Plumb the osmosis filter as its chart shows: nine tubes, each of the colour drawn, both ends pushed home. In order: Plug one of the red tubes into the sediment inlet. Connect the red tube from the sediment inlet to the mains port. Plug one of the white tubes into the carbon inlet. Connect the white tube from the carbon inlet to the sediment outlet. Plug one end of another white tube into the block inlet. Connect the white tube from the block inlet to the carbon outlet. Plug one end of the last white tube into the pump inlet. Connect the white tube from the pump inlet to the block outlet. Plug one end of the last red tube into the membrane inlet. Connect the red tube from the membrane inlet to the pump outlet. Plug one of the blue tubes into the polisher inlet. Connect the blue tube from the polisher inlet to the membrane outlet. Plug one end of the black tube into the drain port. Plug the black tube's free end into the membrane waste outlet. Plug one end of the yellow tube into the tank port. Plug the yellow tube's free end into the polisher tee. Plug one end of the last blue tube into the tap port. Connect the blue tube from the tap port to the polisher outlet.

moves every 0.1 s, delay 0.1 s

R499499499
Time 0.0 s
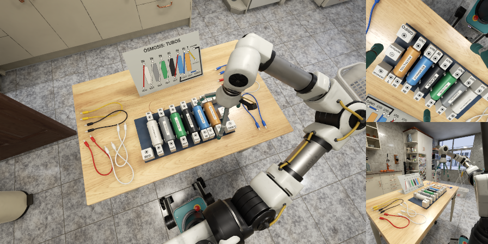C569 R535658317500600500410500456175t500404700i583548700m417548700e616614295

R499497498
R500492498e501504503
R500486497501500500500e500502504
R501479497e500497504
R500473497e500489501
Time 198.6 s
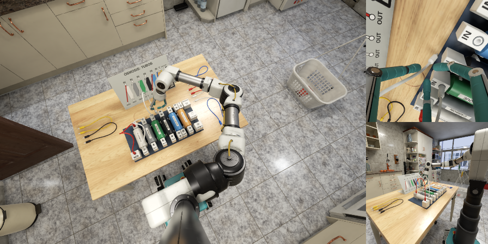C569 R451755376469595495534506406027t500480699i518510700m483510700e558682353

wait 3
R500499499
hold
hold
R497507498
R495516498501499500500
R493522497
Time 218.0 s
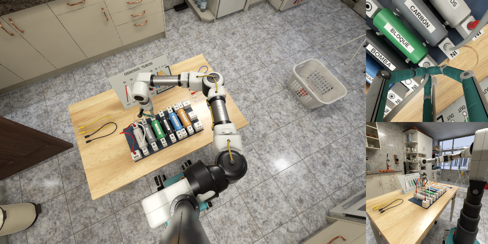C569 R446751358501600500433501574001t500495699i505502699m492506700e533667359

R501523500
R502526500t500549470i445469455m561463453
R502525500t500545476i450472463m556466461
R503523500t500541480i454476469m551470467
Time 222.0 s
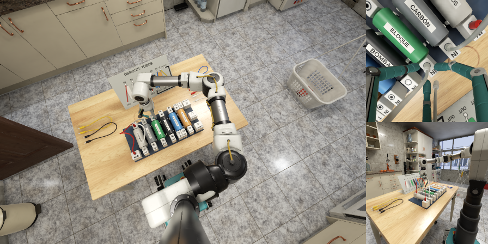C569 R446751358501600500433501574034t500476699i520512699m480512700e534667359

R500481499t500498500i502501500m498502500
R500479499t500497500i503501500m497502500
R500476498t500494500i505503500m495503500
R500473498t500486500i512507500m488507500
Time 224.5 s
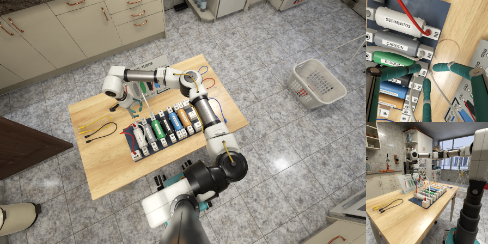C569 R427735355514599501485501599019t500483698i513508697m487507697e507657354

R483522506509537493500t500497502i505502503m495503503
R494522510510537493500i501500501
R503523513511537493500
R513523516512537493500
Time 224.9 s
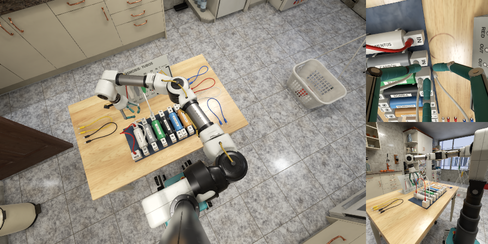C569 R422743358524597502527491596026t500480700i517509699m483509700e494661348

R520522519513536493500
R528521521513535494500
R533520522513534494500
R534517521513531494500
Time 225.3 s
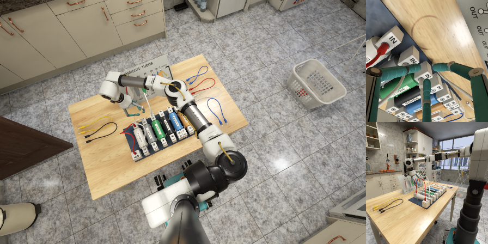C569 R430750365533594504562475574026t500480700i517510699m483510700e492664347

R530513518512527495500
R523509513509520496500
R517506509506514497500
R509503504
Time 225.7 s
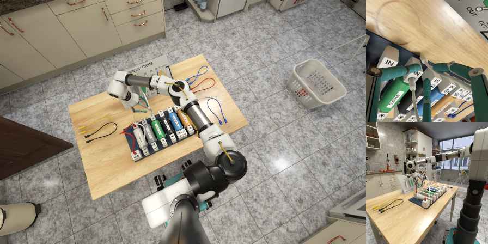C569 R441755371540592504580463547026t500480700i517510699m483510700e496667349

R504501501502503499500
hold
hold
hold
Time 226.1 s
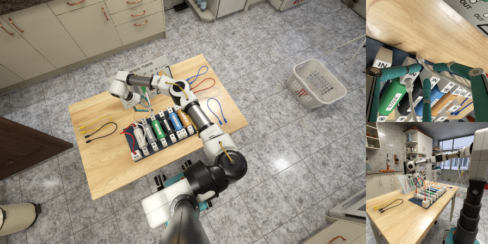C569 R442756372541591505581461545026t500480700i517510699m483510700e497667349

hold
hold
hold
hold
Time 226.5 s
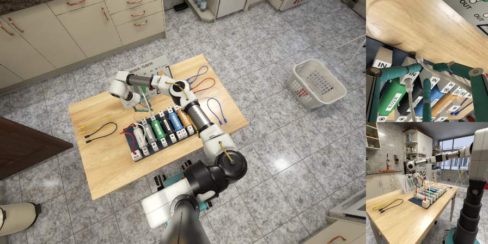C569 R442756372541591505581461545026t500480700i517510699m483510700e497667349

R496500496502496497500
R493502493504491493500
R490504489505486490500
R490506488506485488500
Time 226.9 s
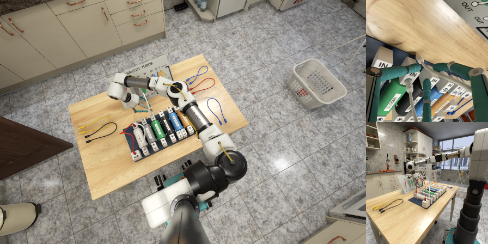C569 R440756371546588511574455550026t500480700i517510699m483510700e491667346

R496510492505487490500
R502515496504490493500
R508517500
R509516502
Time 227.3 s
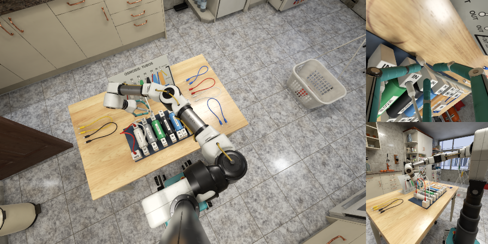C569 R441760370552583521564447556026t500480700i517510699m483510700e487669343

R508512502
R506508501
hold
hold
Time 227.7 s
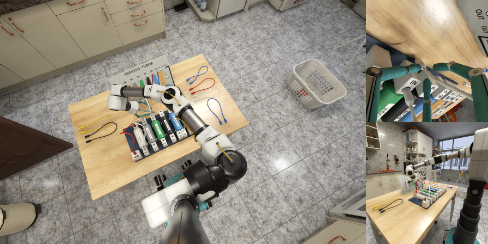C569 R443764371552583522563446556026t500480700i517510699m483510700e488671343

R500500499
Rt500503500i498499500m503498500
Rt500505500i496498500m505497500
Rt500505500i496498500
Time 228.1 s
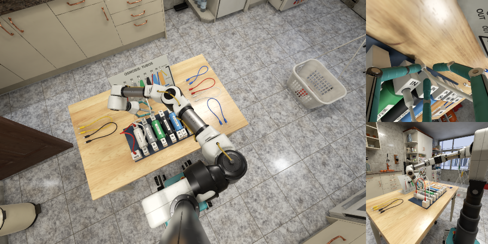C569 R443765371552583522563446556024t500482700i516509699m484509700e488671343

Rt500505500i496498500m505497500
Rt500505500i496498500m505497500
Rt500505500i496498500m505497500
Rt500505500i496498500m505497500
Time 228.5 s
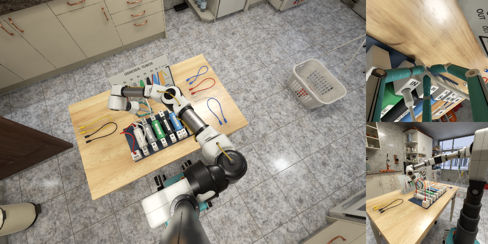C569 R443765371552583522563446556010t500488700i511506699m491505700e488671343

Rt500505500i496498500m505497500
Rt500506500i496498500m505497500
Rt500506499i495497500m506496499
Rt500507499i494497499m507496499
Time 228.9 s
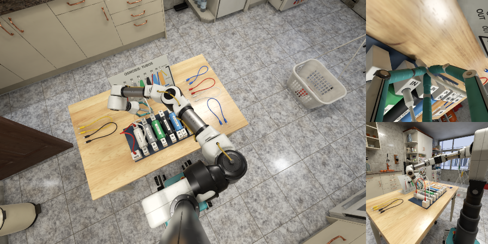C569 R443765371552583522563446556004t500492701i509505700m494504701e488671343

Rt500508499i493496499m503498498
R500499499t500504498i495497498m505496497
Rt500511496i487492495m514491494
Rt500516493i479487491m522486490
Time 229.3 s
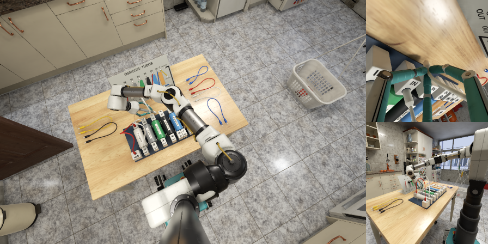C569 R443765371552583522563446556003t500494701i509505701m494504701e488671343

Rt500521491i475486488m526485487
hold
hold
hold
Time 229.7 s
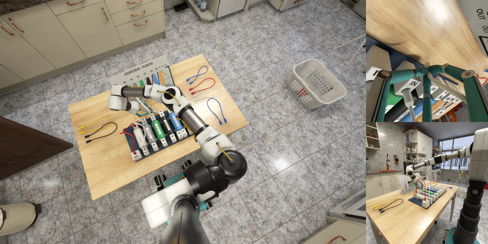C569 R443765371552583522563446556002t500494700i509504701m494504701e488671343

hold
hold
R500490499
R499481498
R497470497500499500500
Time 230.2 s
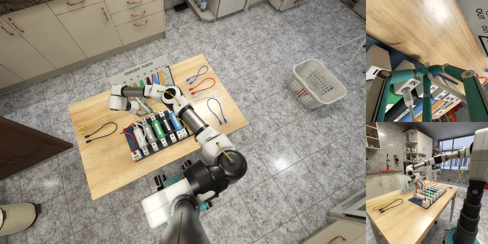C569 R443763371552583522563446556002t500494700i509504701m494504701e488671343

R494464494498497500500
R487460489496494501500
R480460484493490501500
R471464475489485501500
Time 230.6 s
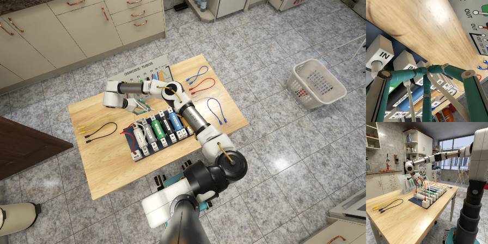C569 R440752369550584522561448560002t500495700i509504701m494504701e489665345

R465470468486480502500
R464476461483476502500
R465476457482473503500
R475488455482471503500
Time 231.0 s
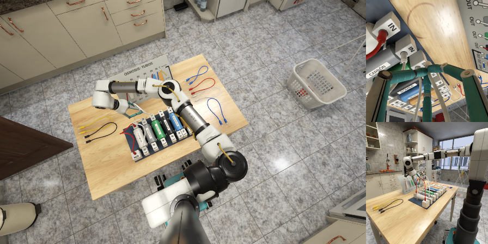C569 R429743359543588519545461580000t500496699i509502700m495504700e486659343

R484493457483470504500
R497496458484470505500
R507496458485469505500
R517497460485469505500
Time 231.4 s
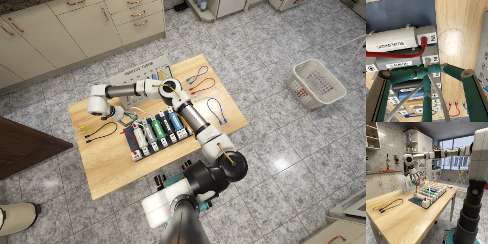C569 R424741345532593515515480597000t500496699i509502700m495504700e487658344

R525498461486469506500
R532499463487469506500
R538499464488468507500
R542500465489468507500
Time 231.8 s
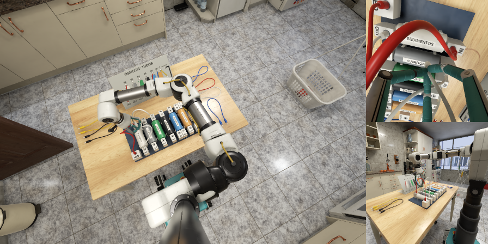C569 R431741332521597510480494598000t500497699i509502700m495504700e498659351

R543500466490468507500
R542501468491468507500
R538502470492468507500
R533503474493471507500
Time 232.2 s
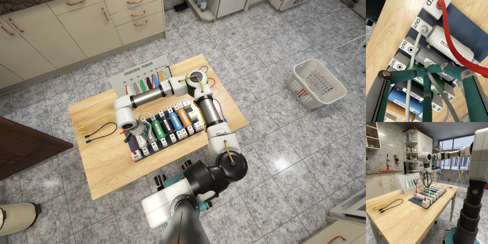C569 R444741321509599505445501583000t500497699i509502700m495504700e514660357

R527504478495475506500
R520503484496481505500
R513503489498486503500
hold
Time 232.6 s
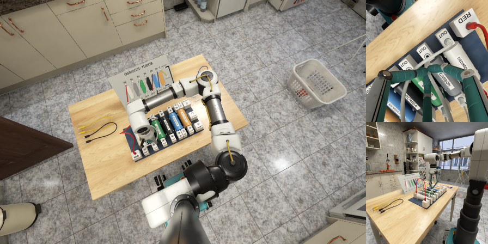C569 R452743314501600500424500565000t500497699i509502700m495504700e526663359

hold
R501499498
hold
hold
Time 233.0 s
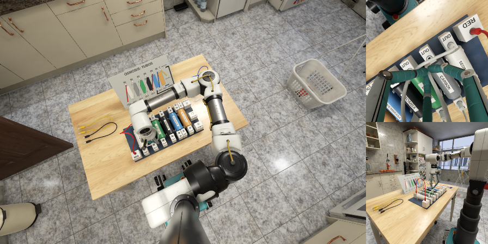C569 R453743313500600500421500561000t500497699i509502700m495504700e528663359

hold
R500499499500500500500
R501495499
R503488499
R506479498
R509472498
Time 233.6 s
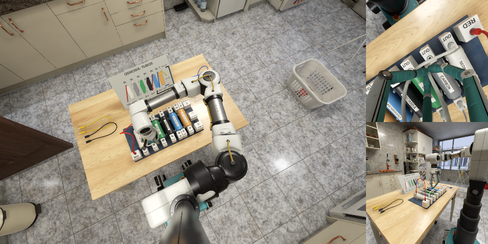C569 R454742313500600500421500561000t500497699i509502700m495504700e529663359

R513468497
R515466496
R517467496
R516470496
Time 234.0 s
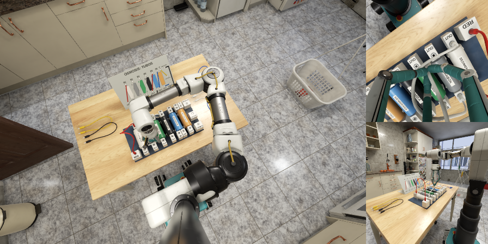C569 R457733312500600500421500561000t500497699i509502700m495504700e532658360

R514475496
R510482496
R506489497
hold
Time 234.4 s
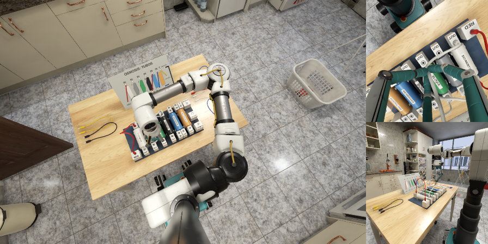C569 R462724312499600500421500561000t500497699i509502700m495504700e536653360

R502497498
hold
hold
hold
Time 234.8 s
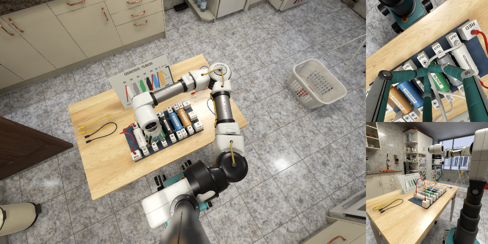C569 R463723311500600500421500561000t500497699i509502700m495504700e537652360

R500494499
R499488499
R499483499
R499480498
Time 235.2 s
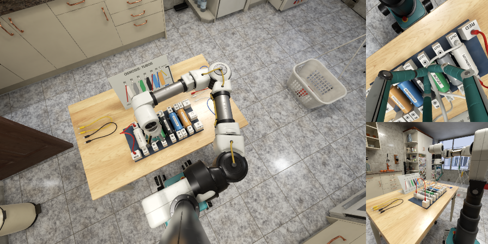C569 R463722311500600500421500561000t500497699i509502700m495504700e537652360

R499480498
R499481498
R499485499500500500500
R499489499e504493500
